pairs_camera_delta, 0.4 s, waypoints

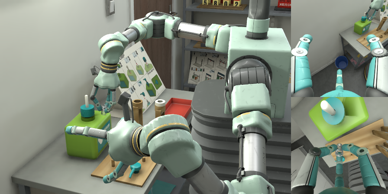R -155 40 1445, -14 91 38, 97 5 24, 15, tips 0 -16 146, 13 8 146, -14 8 146. L -98 105 874, -60 12 79, 60 -58 54, 142, tips 0 82 147, 71 -41 147, -71 -41 147. Base. Camera 813, -1 -92 -40

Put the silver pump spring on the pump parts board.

R: position x=+72 y=+117 z=-7 rotation rx=+0.3 ry=+3.2 rz=-7.4 grip=-15 thumb thumb_x=+0 thumb_y=+8 thumb_z=-4 index index_x=-10 index_y=-5 index_z=-5 middle middle_x=+11 middle_y=-6 middle_z=-6 | L: position x=+0 y=+0 z=-1 | base forward=+0 left=+0 turn_left=+0.0
